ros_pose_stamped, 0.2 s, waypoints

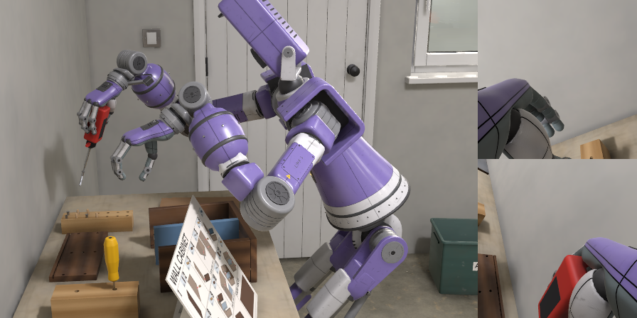R 637 -100 329, 22 1 -98, 69 71 16, 33, tips -1 22 122, 24 65 125, 6 74 126, -14 66 121. L 525 304 323, 25 6 -97, -94 -23 -26, 36, tips 15 -22 125, 21 -72 126, 4 -72 125, -13 -73 122. Base. Camera 447 1738 791, -11 -95 -29, -99 12 -1
right_pose: {position: {x: 0.6366, y: -0.0999, z: 0.3292}, orientation: {x: 0.378, y: 0.919, z: 0.045, w: 0.099}}
right_gripper: {position: 0.0331}
right_thumb: {thumb_x: -0.0007, thumb_y: 0.0216, thumb_z: 0.1216}
right_index: {index_x: 0.0237, index_y: 0.0653, index_z: 0.1247}
right_middle: {middle_x: 0.0061, middle_y: 0.0741, middle_z: 0.1258}
right_ring: {ring_x: -0.0143, ring_y: 0.0662, ring_z: 0.1214}
left_pose: {position: {x: 0.5252, y: 0.3044, z: 0.3234}, orientation: {x: -0.780, y: 0.612, z: -0.079, w: 0.103}}
left_gripper: {position: 0.0356}
left_thumb: {thumb_x: 0.0153, thumb_y: -0.0215, thumb_z: 0.1246}
left_index: {index_x: 0.0207, index_y: -0.0719, index_z: 0.1258}
left_middle: {middle_x: 0.0043, middle_y: -0.0723, middle_z: 0.1255}
left_ring: {ring_x: -0.0126, ring_y: -0.0728, ring_z: 0.1216}
base: {forward: 0.0000, left: 0.0000, turn_left: 0.000}

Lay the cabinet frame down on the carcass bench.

right_pose: {position: {x: 0.6316, y: -0.0816, z: 0.3507}, orientation: {x: 0.370, y: 0.916, z: 0.045, w: 0.150}}
right_gripper: {position: 0.0178}
right_thumb: {thumb_x: 0.0135, thumb_y: 0.0706, thumb_z: 0.0986}
right_index: {index_x: 0.0200, index_y: 0.0381, index_z: 0.1125}
right_middle: {middle_x: 0.0055, middle_y: 0.0543, middle_z: 0.1186}
right_ring: {ring_x: -0.0107, ring_y: 0.0578, ring_z: 0.1192}
left_pose: {position: {x: 0.5250, y: 0.3049, z: 0.3232}, orientation: {x: -0.780, y: 0.612, z: -0.079, w: 0.103}}
left_gripper: {position: 0.0358}
left_thumb: {thumb_x: 0.0152, thumb_y: -0.0216, thumb_z: 0.1246}
left_middle: {middle_x: 0.0033, middle_y: -0.0721, middle_z: 0.1254}
base: {forward: -0.0001, left: -0.0001, turn_left: 0.000}
